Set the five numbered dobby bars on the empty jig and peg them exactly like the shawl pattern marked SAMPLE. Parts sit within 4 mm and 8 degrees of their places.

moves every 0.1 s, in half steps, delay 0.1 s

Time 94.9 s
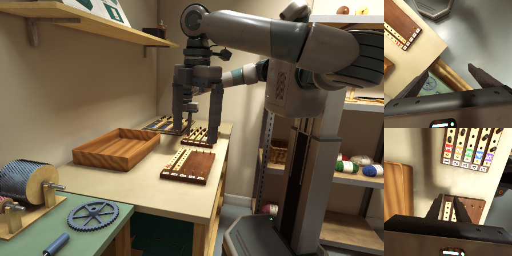C515 R493586543499600499597501478036e510529626 L503541394500600501564500423128e584490371

R497498653
R497498653e570468621
R496498651
R496498651
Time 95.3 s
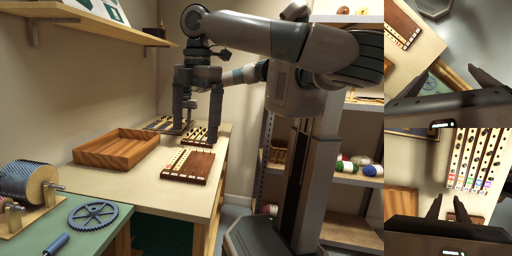C515 R492586567499600500597500478036e520526647 L503541394500600501564500423128e584490371

R495498649
R496498651
R498500650
R498500650
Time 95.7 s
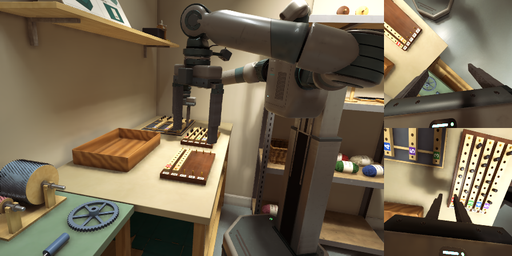C515 R491586591500600499597500478036e533521665 L503541394500600501564500423128e584490371

R495500649
R496502651
R497510648
R496520647
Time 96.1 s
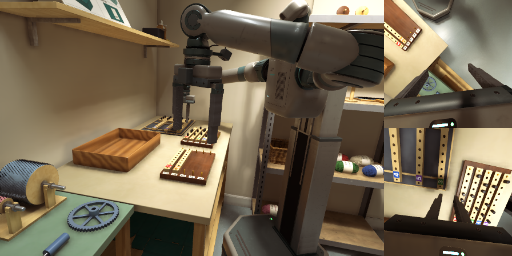C515 R490586614500600499597500478036e548516677 L503541394500600501564500423128e584490371

R498530641
R498536632
R498532610
R498526583
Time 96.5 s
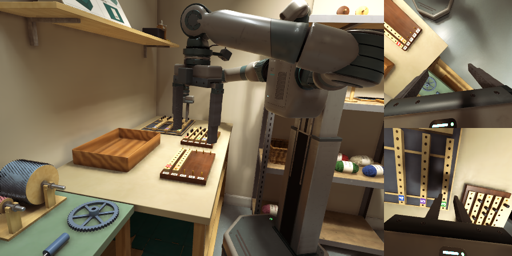C515 R489590637500600499597500478036e559512684 L503541394500600501564500423128e584490371

R500516551
hold
hold
hold
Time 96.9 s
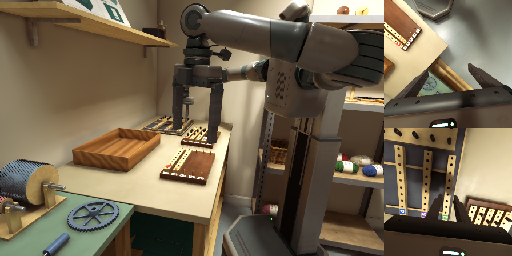C515 R488594648500600499597500478036e563511686 L503541394500600500564500423128e584490371

hold
hold
hold
R501498497
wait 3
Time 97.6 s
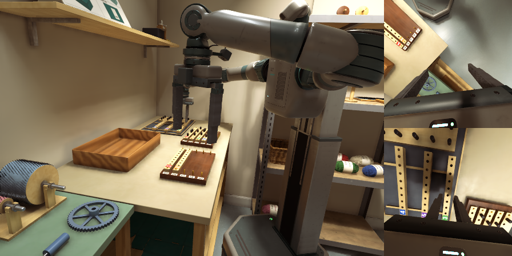C515 R488594648500600500597500478036e563511686 L503541394500600500564500423128e584490371

hold
R500518500500498500500
R500540500500494500500
R500554500e485512492
R503552501
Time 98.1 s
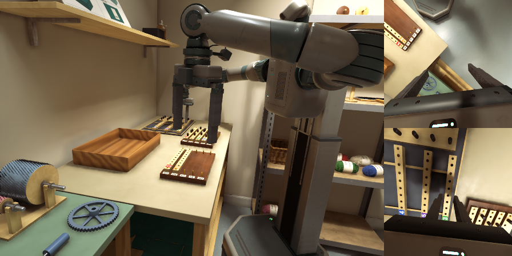C515 R488596648500600500598500479036e563512686 L503541394500600500564500423128e584490371

R502534499
R502518499
hold
R503500501500500500480
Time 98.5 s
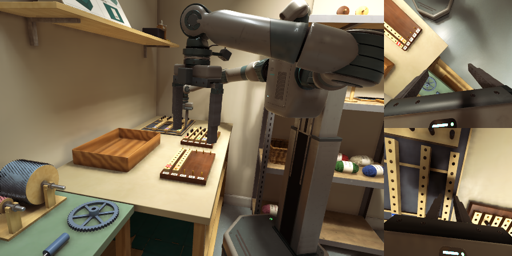C515 R488603648500600500598500480036e561513685 L503541394500600500564500423128e584490371

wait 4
R502498499500500500490
hold
hold
R502476499
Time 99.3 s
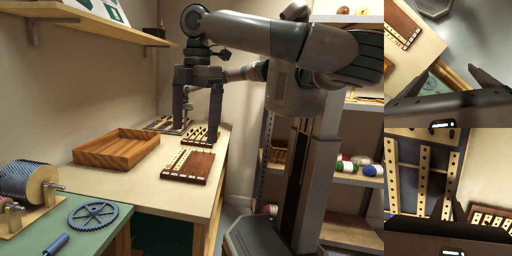C515 R488604648500600500598500480023e561513685 L503541394500600500564500423128e584490371

R502454499
R501428493
R504418480
R506422448
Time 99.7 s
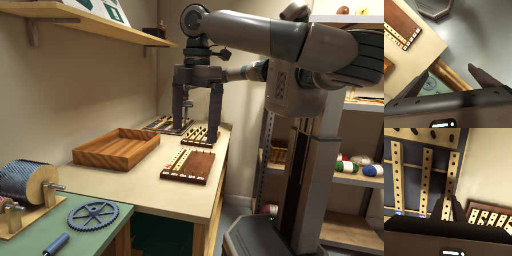C515 R488597647500600500598500480023e562511686 L503541394500600500564500423128e584490371

R511434417
R514448387
R514460369
R516472359
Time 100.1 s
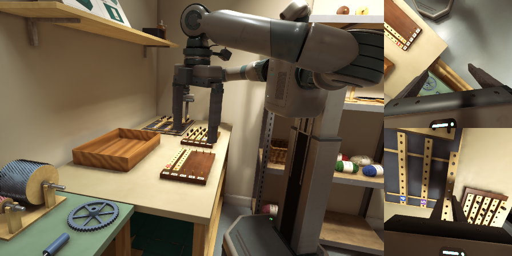C515 R489587634500600500598500480023e559510684 L503541394500600500564500423128e584490371

R516482354
R517490353e416530443
R517494353e413532436
R517496353500502500500e409532427
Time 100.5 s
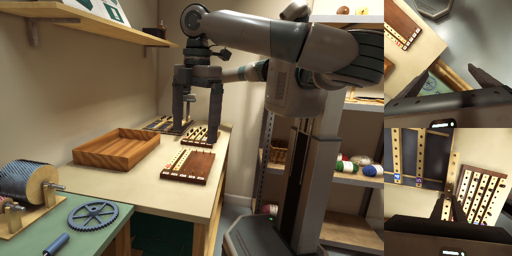C515 R492584611500600500598500480023e548515678 L503541394500600500564500423128e584490371

R517498353e406534417
R516498352
R516498352
R517498353
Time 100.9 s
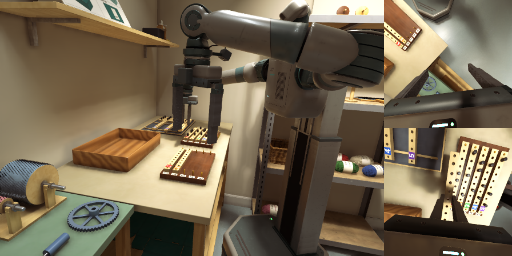C515 R494584588500600501598500479023e534520665 L503541394500600500564500423128e584490371

R516498354
R516496354
R517498353
R517498353498502501500
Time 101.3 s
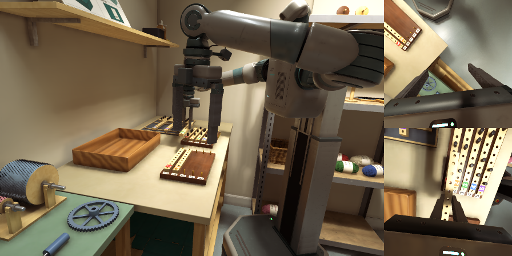C515 R496584564500600501598500479023e520525648 L503541394500600500564500423128e584490371

R517498353
R517498353
R516498354e449506360
R517500353e451482359
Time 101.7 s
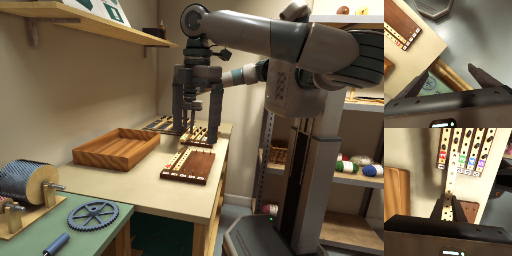C515 R499584541500600500598500478023e510529627 L503541394500600500564500423128e584490371

R516502354e458476365
R516512356e470488361
R516522361
R516534365
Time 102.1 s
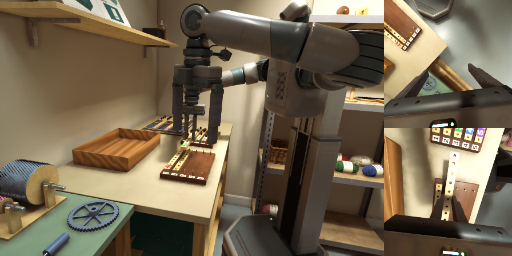C515 R502585517500600501598500478023e503527604 L503541394500600501564500423128e584490371

R515540375
R513536398
R510528424
R507516454
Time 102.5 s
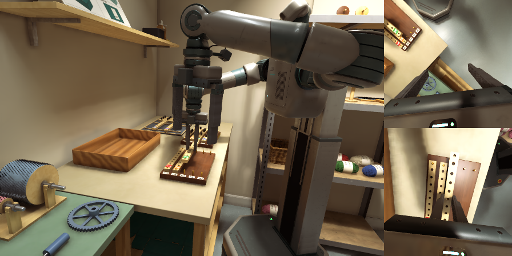C515 R504591498500600501598500478023e503530584 L503541394500600501564500423128e584490371

hold
hold
hold
hold
R501498502500502500500
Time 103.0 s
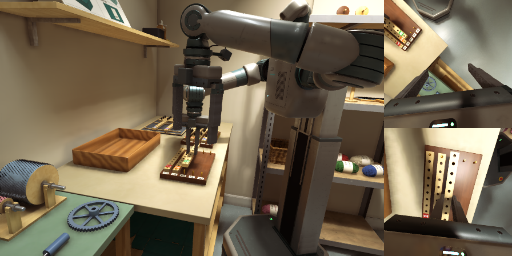C515 R504593494500600500598500478023e504532579 L503541394500600501564500423128e584490371

hold
R501504502500502500508
R499514503
R499524503
R499532503
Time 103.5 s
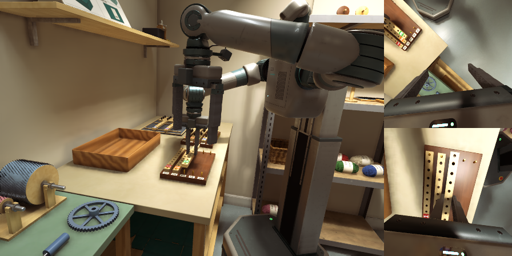C515 R504594494500600500597500477023e504532578 L503541394500600501564500423128e584490371

R501534502
R501534502
R503528501
hold
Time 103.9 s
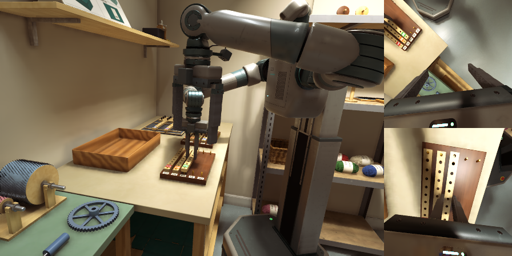C515 R504599494500600500597500477024e505535579 L503541394500600501564500423128e584490371

hold
hold
hold
R503500501500500500510
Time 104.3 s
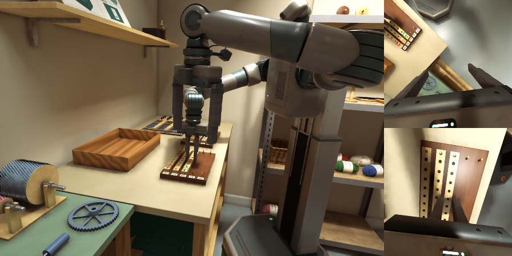C515 R504601494500600500597500477024e505536579 L503541394500600501564500423128e584490371

R503500501500500500504
hold
hold
hold
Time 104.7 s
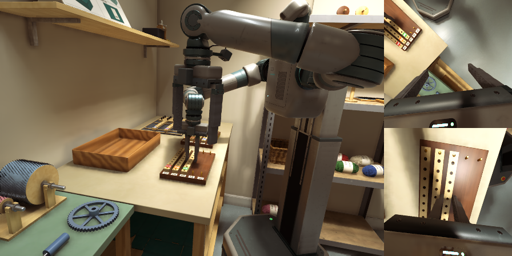C515 R504602493500600500597500477028e506536578 L503541394500600501564500423128e584490371

hold
R501494502
R501488502
R501476502
R502458504
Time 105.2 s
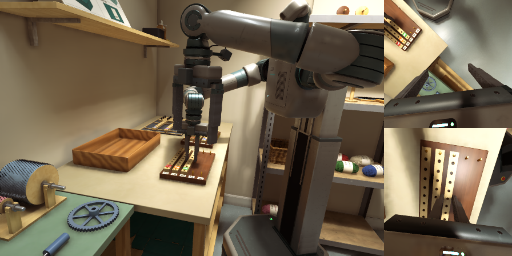C515 R504601494500600500597500477028e505536578 L503541394500600501564500423128e584490371

R495446518
R487442542
R478446573
R470452602e488466595
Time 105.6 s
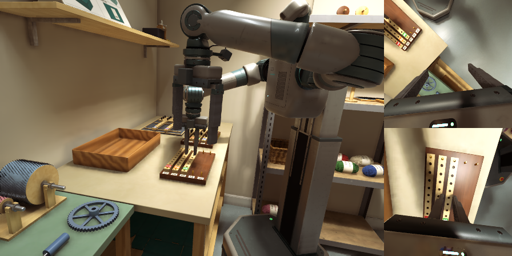C515 R503593497500600500597500477028e504532580 L503541394500600501564500423128e584490371

R462458623
R457466635
R457476639499500498508
R455484640
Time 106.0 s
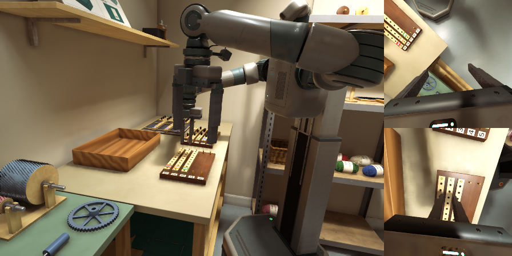C515 R496587515500600500597500477029e503528597 L503541394500600501564500423128e584490371

R455490640
R456496642
R456498642
R454498643
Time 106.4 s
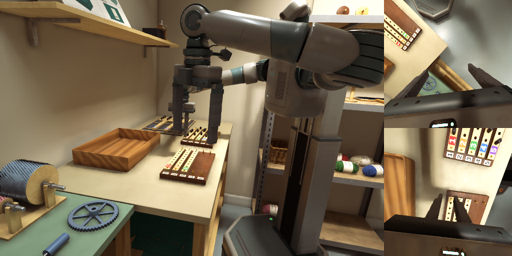C515 R489586537500600499597500478036e506525618 L503541394500600501564500423128e584490371

R454498643
R454500643e545478601
R456500642e546476593
R456498642
